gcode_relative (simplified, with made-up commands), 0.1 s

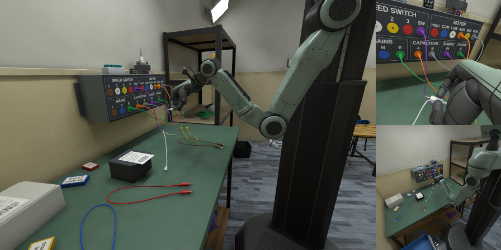R 340 -511 1016, 36 -22 -90, -33 -94 10, 0, tips 23 42 129, 25 66 131, 8 54 76, -13 51 68. Base. Camera 868 90 1173, -69 -67 -28, -69 73 -3

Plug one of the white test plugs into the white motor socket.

G91 G1 X-13.0 Y-11.7 Z15.3 A-1.0 B0.1 C-5.6 S0.5
